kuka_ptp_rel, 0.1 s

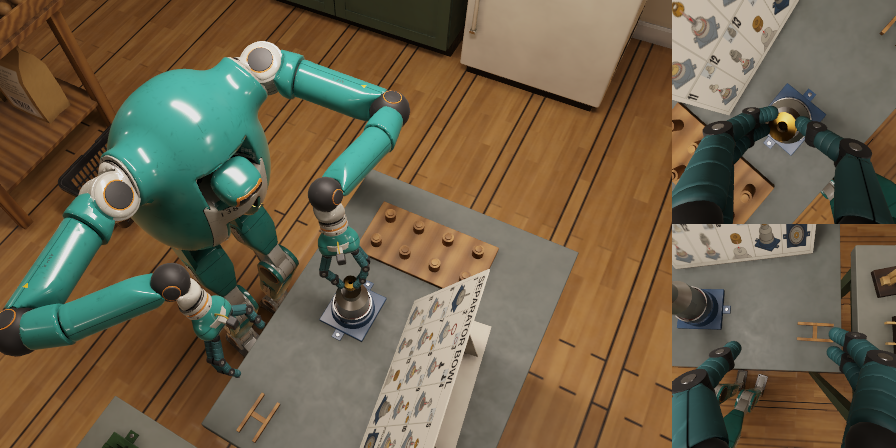R joints 54 88 -30 133 -103 75 -43, 432 -270 199, 47 13 -87, 25 -97 0, 97, tips 0 -57 146, 12 57 146, -12 57 146. L joints 86 40 -62 108 -115 84 -50, 490 -4 158, 37 -20 -91, -67 -73 -11, 22, tips 0 21 145, 12 -14 145, -12 -23 147. Torso joints 473. Base. Camera 950 -455 1397, -40 37 -84, 76 65 -7

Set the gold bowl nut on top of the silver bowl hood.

R: GRIP(97.1)
L: GRIP(7.4)
